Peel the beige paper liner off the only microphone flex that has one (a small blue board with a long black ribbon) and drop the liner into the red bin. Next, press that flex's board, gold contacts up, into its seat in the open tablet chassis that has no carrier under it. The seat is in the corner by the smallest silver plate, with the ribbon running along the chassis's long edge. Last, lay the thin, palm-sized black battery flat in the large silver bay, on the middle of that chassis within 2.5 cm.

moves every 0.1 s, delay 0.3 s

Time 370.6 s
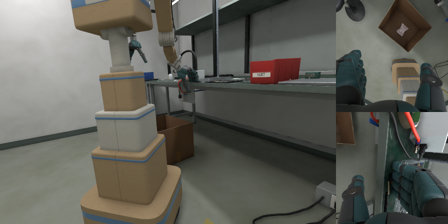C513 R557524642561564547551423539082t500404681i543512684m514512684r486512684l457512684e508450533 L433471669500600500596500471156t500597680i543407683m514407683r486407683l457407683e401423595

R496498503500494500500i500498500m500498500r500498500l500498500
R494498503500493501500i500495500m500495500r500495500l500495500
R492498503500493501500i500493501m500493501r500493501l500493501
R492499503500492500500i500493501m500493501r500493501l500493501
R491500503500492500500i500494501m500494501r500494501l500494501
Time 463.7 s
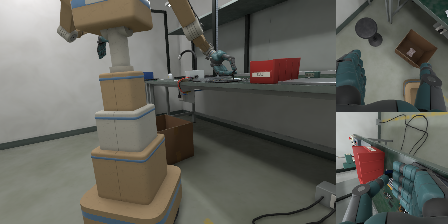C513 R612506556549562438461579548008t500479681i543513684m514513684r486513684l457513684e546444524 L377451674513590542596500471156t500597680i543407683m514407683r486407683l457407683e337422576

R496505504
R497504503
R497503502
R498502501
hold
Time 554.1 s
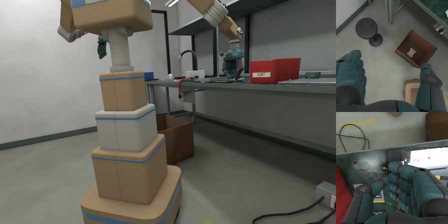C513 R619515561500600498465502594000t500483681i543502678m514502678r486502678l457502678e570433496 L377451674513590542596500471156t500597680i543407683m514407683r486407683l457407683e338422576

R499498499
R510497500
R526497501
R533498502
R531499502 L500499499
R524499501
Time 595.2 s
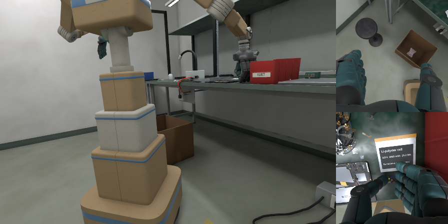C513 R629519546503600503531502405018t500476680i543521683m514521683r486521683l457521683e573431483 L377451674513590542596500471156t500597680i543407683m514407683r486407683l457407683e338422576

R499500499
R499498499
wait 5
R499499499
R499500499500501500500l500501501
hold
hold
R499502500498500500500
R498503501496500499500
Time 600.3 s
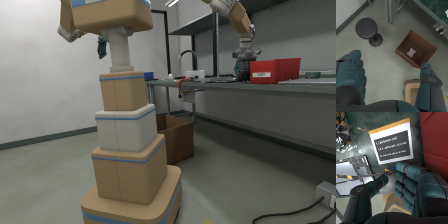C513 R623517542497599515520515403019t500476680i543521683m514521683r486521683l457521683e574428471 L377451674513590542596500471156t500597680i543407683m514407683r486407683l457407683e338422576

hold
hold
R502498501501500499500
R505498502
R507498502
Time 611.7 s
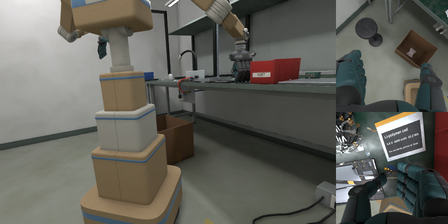C513 R624519551499600501525501403028t500472680i543525683m514525683r486525683l457525683e572432488 L377451674513590542596500471156t500597680i543407683m514407683r486407683l457407683e338422575

hold
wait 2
R499499499
R499501499
R499502499
R499498499
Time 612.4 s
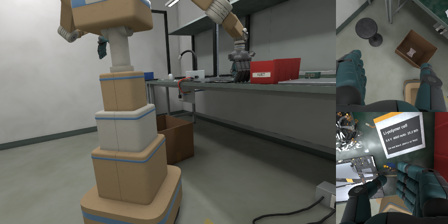C513 R622519550500600501525501403028t500472680i543525683m514525683r486525683l457525683e572433486 L377451674513590542596500471156t500597680i543407683m514407683r486407683l457407683e338422575

hold
hold
hold
hold
hold
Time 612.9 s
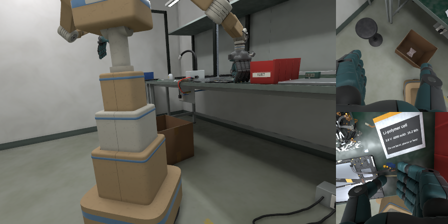C513 R622519550500600501525501403027t500472680i543525683m514525683r486525683l457525683e572433486 L377451674513590542596500471156t500597680i543407683m514407683r486407683l457407683e338422576

R499499500499500500500
R499500500
hold
hold
hold
R498500499500500499500t500499500
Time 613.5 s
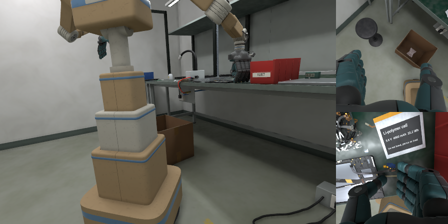C513 R622519550500600500525500403027t500472680i543525683m514525683r486525683l457525683e571433487 L377451674513590542596500471156t500597680i543407683m514407683r486407683l457407683e338422575

R498501499501500499500
Rt500498501
hold
R499501499t500499500
hold
Rt500502500i500498500m500498500r500498500l500498500
Rt500504500i500496500m500496500r500496500l500496500
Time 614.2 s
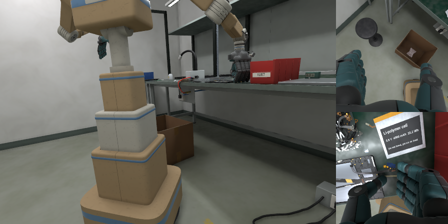C513 R622519550500600501525501403027t500472680i543525683m514525683r486525683l457525683e571433486 L377451674513590542596500471156t500597680i543407683m514407683r486407683l457407683e338422576

hold
Rt500504500i500496500m500496500r500496500l500496500
Rt500504500i500496500m500496500r500496500l500496500
Rt500504500i500496500m500496500r500496500l500496500
Rt500504500i500496500m500496500r500496500l500496500
Rt500499500i500495500m500501500r500495500l500495500
Ri500495500m500501500r500495500l500495500
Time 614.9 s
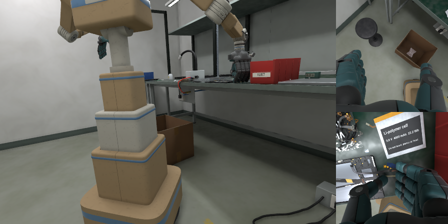C513 R622519550500600501525501403019t500475680i543520683m514520683r486520683l457520683e571433486 L377451674513590542596500471156t500597680i543407683m514407683r486407683l457407683e338422576

Ri500494500r500494500l500494500
hold
Ri500494500r500494500l500494500
Rt500501500i500494500r500494500l500494500
Ri500493499r500493499l500493499
Ri500493499r500493499l500493499
Ri500493499r500493499l500493499
R498502500
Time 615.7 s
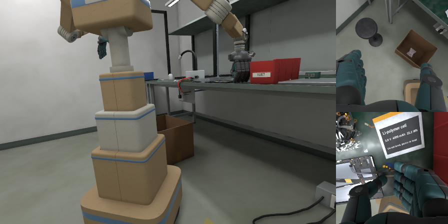C513 R622519549500600500525500403017t500473681i543516684m514516684r486516684l457516684e571433486 L377451674513590542596500471156t500597680i543407683m514407683r486407683l457407683e338422576

Ri500493499r500493499l500493499
Ri500493499r500493499l500493499
hold
Rt500504499i500497499m500497499r500497499l500497499
Rt500507498i500496498m500496498r500496498l500496498
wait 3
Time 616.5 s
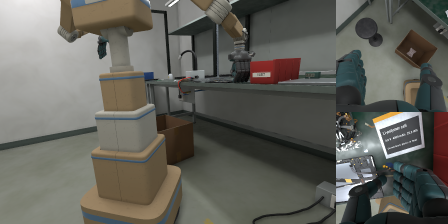C513 R622519549500600501525500403017t500472681i543514684m514514685r486514684l457514684e571433486 L377451674513590542596500471156t500597680i543407683m514407683r486407683l457407683e338422576

hold
hold
hold
hold
hold
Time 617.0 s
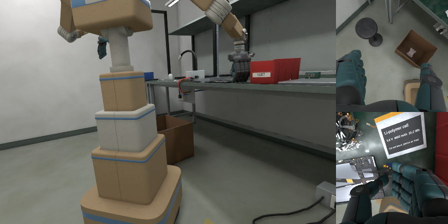C513 R622519550500600501525501403008t500477679i543511683m514511683r486511683l457511683e571433486 L377451674513590542596500471156t500597680i543407683m514407683r486407683l457407683e338422575

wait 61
R499497498
R499494498t500501500i500502501m500502501r500502501l500502501
R496487502t500499501i500507501m500507501r500507501l500507501
R492483506t500498501i500510501m500510501r500510501l500510501
R488484509i500509500m500509500r500509500l500509500
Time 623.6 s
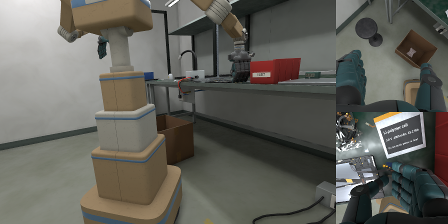C513 R622519550500600501525501403007t500478679i543510682m514510682r486510682l457510682e571433486 L377451674513590542596500471156t500597680i543407683m514407683r486407683l457407683e338422575

R487489509i500505500m500505500r500505500l500505500
R491495506 L499499499
Rt500499500
hold
hold
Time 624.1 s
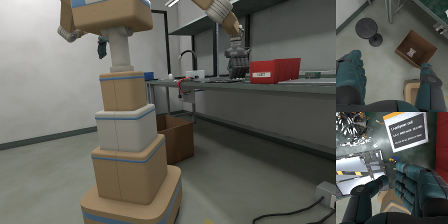C513 R617513554501600501525501403018t500477680i543521683m514521683r486521683l457521683e572433484 L377451674513590542596500471156t500597680i543407683m514407683r486407683l457407683e338422575

hold
hold
hold
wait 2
Rt500495502i500505502m500505502r500505502l500505502
Rt500476507i500522505m500522505r500522505l500522505
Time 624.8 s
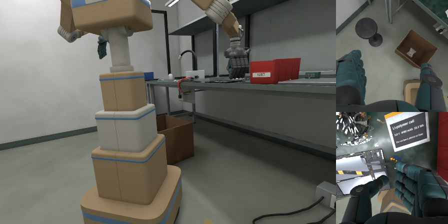C513 R617513554500600501525501403019t500476680i543521683m514521683r486521683l457521683e571433484 L377451674513590542596500471156t500597680i543407683m514407683r486407683l457407683e338422575

Rt500453507i500546506m500546506r500546506l500546506
Rt500441502i500550503m500550503r500550503l500550503
Rt500447495i500547496m500547496r500547496l500547496
Ri500532493m500532493r500532493l500532493
Rt500478492i500519494m500519494r500519494l500519494
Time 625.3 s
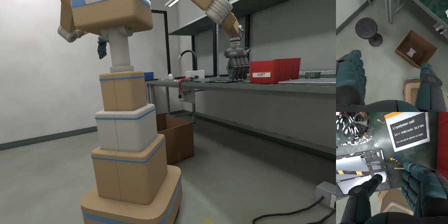C513 R617513554500600501525501403076t500450688i543552690m514552690r486552690l457552690e571433484 L377451674513590542596500471156t500597680i543407683m514407683r486407683l457407683e338422575

Rt500488495i500509497m500509497r500509497l500509497
Rt500494497i500502499m500502499r500502499l500502499
Rt500504499i500494500m500494500r500494500l500494500
Rt500511500i500488500m500488500r500488500l500488500
Rt500511500i500489500m500489500r500489500l500489500
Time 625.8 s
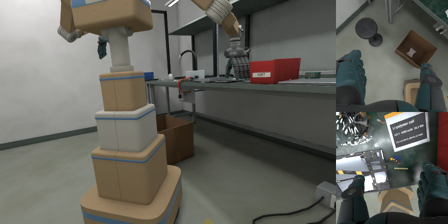C513 R617513554500600501525501403157t500406681i543592684m514592684r486592684l457592684e571433484 L377451674513590542596500471156t500597680i543407683m514407683r486407683l457407683e338422575

Rt500510499i500489499m500489499r500489499l500489499
Rt500510499i500489500m500489500r500489500l500489500
Rt500510499i500489500m500489500r500489500l500489500
Rt500511500i500488500m500488500r500488500l500488500
Rt500511500i500489500m500489500r500489500l500489500
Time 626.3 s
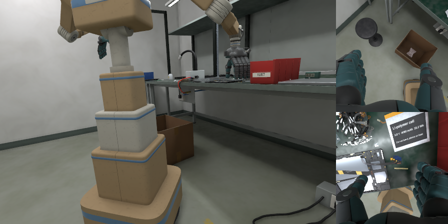C513 R617513554500600501525501403134t500417681i543577684m514577684r486577684l457577684e571433484 L377451674513590542596500471156t500597680i543407683m514407683r486407683l457407683e338422575

Rt500511500i500489500m500489500r500489500l500489500
Rt500511500i500489500m500489500r500489500l500489500
Rt500511500i500488500m500488500r500488500l500488500
Rt500511500i500488500m500488500r500488500l500488500
Rt500511500i500488500m500488500r500488500l500488500
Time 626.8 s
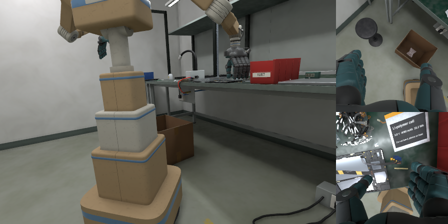C513 R617513554500600501525501403103t500432681i543560684m514560684r486560684l457560684e571433484 L377451674513590542596500471156t500597680i543407683m514407683r486407683l457407683e338422575

Rt500511500i500488500m500488500r500488500l500488500
Rt500511500i500488500m500488500r500488500l500488500
Rt500512500i500488500m500488500r500488500l500488500
Rt500512500i500487500m500487500r500487500l500487500
Rt500512500i500489500m500489500r500489500l500489500
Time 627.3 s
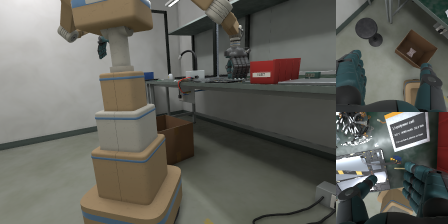C513 R617513554500600501525501403071t500446681i543542684m514542684r486542684l457542684e571433484 L377451674513590542596500471156t500597680i543407683m514407683r486407683l457407683e338422575

Rt500512500i500494500m500494500r500494500l500494500
Rt500513500i500496500m500496500r500496500l500496500
Rt500501500
Rt500507498i500496499m500496499r500496499l500496499
Rt500504500i500499500m500499500r500499500l500499500
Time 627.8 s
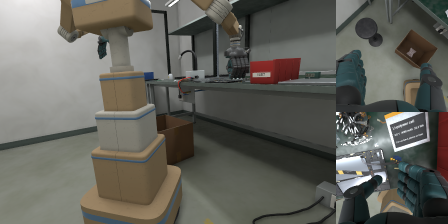C513 R617513554500600501525501403041t500461681i543527684m514527684r486527684l457527684e571433484 L377451674513590542596500471156t500597680i543407683m514407683r486407683l457407683e338422575

Rt500506500
Rt500505500i500501500m500501500r500501500l500501500
Rt500506498i500498499m500498499r500498499l500498499
Rt500502500i500501500m500501500r500501500l500501500
hold
hold
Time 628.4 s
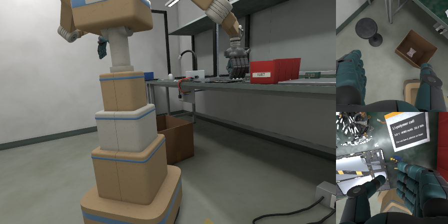C513 R617513554500600501525501403031t500469680i543525684m514525684r486525684l457525684e571433484 L377451674513590542596500471156t500597680i543407683m514407683r486407683l457407683e338422575

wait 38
R503500493500501500500
R508503488500503500500t500504499i500498500m500498500r500498500l500498500
R509504486500503501500t500502500
R508503487500503501500t500505498i500498499m500498499r500498499l500498499
R506503490t500501500i500499500m500499500r500499500l500499500
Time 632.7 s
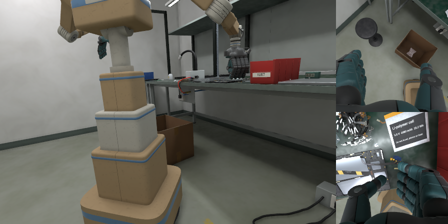C513 R617513553500600501524501403029t500471680i543526684m514526684r486526684l457526684e572433484 L377451674513590542596500471156t500597680i543407683m514407683r486407683l457407683e338422575

R504504493
R502504496
R501503497
hold
hold
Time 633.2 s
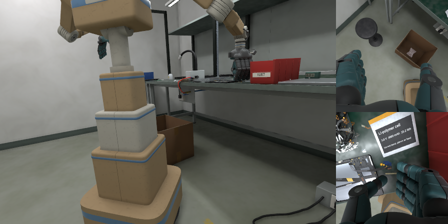C513 R622517547499600501520501402025t500473680i543524683m514524683r486524683l457524683e573431483 L377451674513590542596500471156t500597680i543407683m514407683r486407683l457407683e338422575

R499498499
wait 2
R498500500
R498501500
R499501499
R499500499
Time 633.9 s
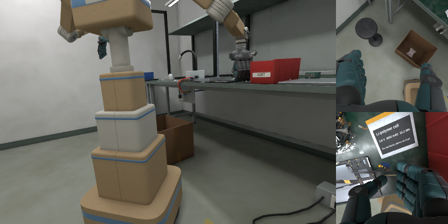C513 R623518547500600501520501402025t500473680i543524683m514524683r486524683l457524683e572432483 L377451674513590542596500471156t500597680i543407683m514407683r486407683l457407683e338422576

R499500499
hold
R499500499
hold
hold
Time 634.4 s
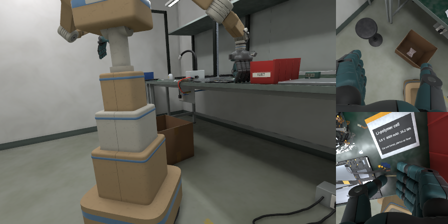C513 R623519547500600501520501402025t500473680i543524683m514524683r486524683l457524683e572432484 L377451674513590542596500471156t500597680i543407683m514407683r486407683l457407683e338422575

R499500499t500502500i500497500m500497500r500497500l500497500
R499501499499500500500t500501500i500499500m500499500r500499500l500499500
Rt500503500i500499500m500499500r500499500l500499500
Ri500499500m500499500r500499500l500499500
Rt500503500
hold
Ri500499500m500499500r500499500l500499500
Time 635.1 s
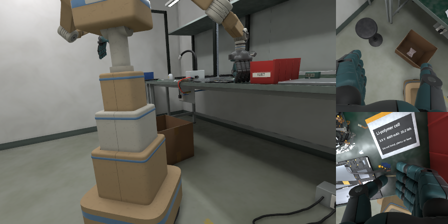C513 R623519547500600500520500402022t500475680i543522683m514522683r486522683l457522683e572433484 L377451674513590542596500471156t500597680i543407683m514407683r486407683l457407683e338422576

hold
Ri500499500m500499500r500499500l500499500
Rt500502500i500499500m500499500r500499500l500499500
hold
Ri500499500m500499500r500499500l500499500
hold
Rt500502500i500499500m500499500r500499500l500499500
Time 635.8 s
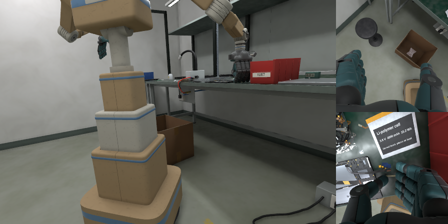C513 R622519547500600500520500402019t500476680i543521683m514521683r486521683l457521683e572432484 L377451674513590542596500471156t500597680i543407683m514407683r486407683l457407683e338422576

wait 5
R499500497
hold
R499499497
hold
R499498498
hold
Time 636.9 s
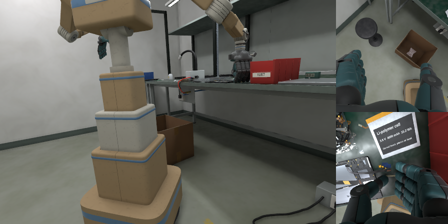C513 R622519547500600500520500402018t500476680i543520683m514520683r486520683l457520683e572432484 L377451674513590542596500471156t500597680i543407683m514407683r486407683l457407683e338422576

R500496499t500502499
R500495499
R499494499
R499495499
R499496499t500502500i500499500m500499500r500499500l500499500
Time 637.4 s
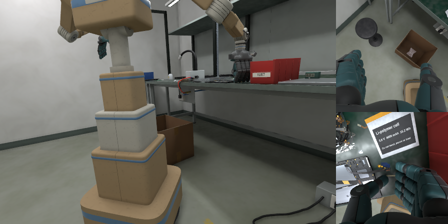C513 R623519547500600500520500402018t500477680i543520683m514520683r486520683l457520683e572432484 L377451674513590542596500471156t500597680i543407683m514407683r486407683l457407683e338422575

Rt500499501i500501500m500501500r500501500l500501500
Rt500499501i500501500m500501500r500501500l500501500
hold
hold
hold
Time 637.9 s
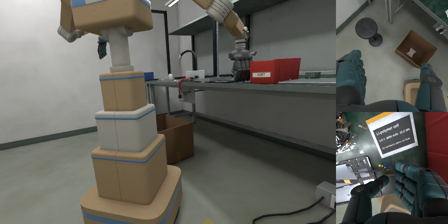C513 R623517547500600500520500402016t500478680i543520683m514520683r486520683l457520683e572432483 L377451674513590542596500471156t500597680i543407683m514407683r486407683l457407683e338422575

Ri500499500m500499500r500499500l500499500
hold
hold
hold
Rt500498500i500503500m500503500r500503500l500503500
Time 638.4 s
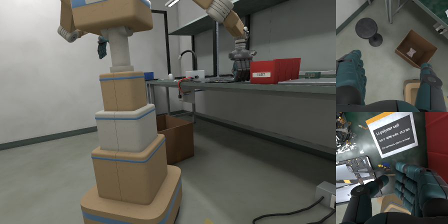C513 R623518547500600500520500402017t500477680i543520683m514520683r486520683l457520683e572432483 L377451674513590542596500471156t500597680i543407683m514407683r486407683l457407683e338422575

R499499499t500495500i500505500m500505500r500505500l500505500
hold
R499499499
R499499499
R499500499
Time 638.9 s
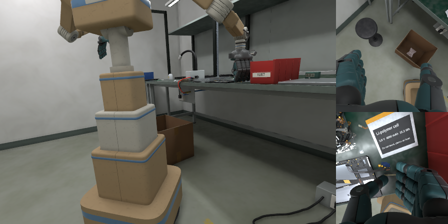C513 R623518547500600500520500402022t500475680i543523683m514523683r486523683l457523683e572432483 L377451674513590542596500471156t500597680i543407683m514407683r486407683l457407683e338422575

R499500500
R499500500
R499500499
R499501499
hold
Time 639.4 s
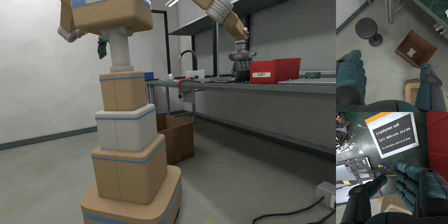C513 R623519547500600500520500402026t500472680i543524683m514524683r486524683l457524683e572432484 L377451674513590542596500471156t500597680i543407683m514407683r486407683l457407683e338422575

R499500499
hold
R499500498
hold
hold
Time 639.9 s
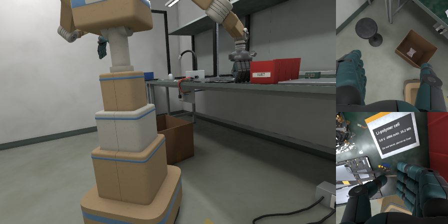C513 R622519547500600500520500402026t500473680i543524683m514524683r486524683l457524683e572432484 L377451674513590542596500471156t500597680i543407683m514407683r486407683l457407683e338422575

hold
Rt500499501
hold
hold
hold
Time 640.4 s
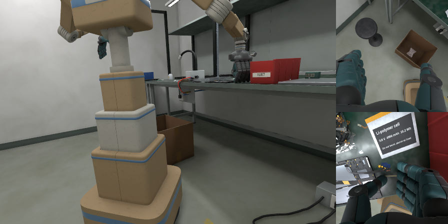C513 R622519547500600500520500402026t500473680i543524683m514524683r486524683l457524683e572432484 L377451674513590542596500471156t500597680i543407683m514407683r486407683l457407683e338422576

hold
hold
hold
hold
hold
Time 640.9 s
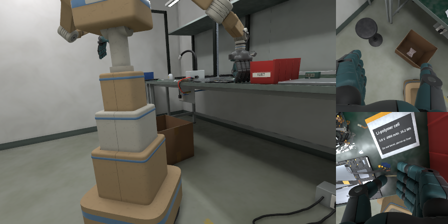C513 R622519547500600500520500402026t500473680i543524683m514524683r486524683l457524683e572432484 L377451674513590542596500471156t500597680i543407683m514407683r486407683l457407683e338422576

hold
hold
Rt500498501
hold
hold
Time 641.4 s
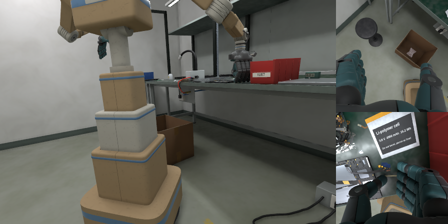C513 R622519547500600500520500402026t500473680i543524683m514524683r486524683l457524683e572432484 L377451674513590542596500471156t500597680i543407683m514407683r486407683l457407683e338422576

hold
R499501498500500500500
hold
R499501498500500500500t500498500
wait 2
R499500499500500500500
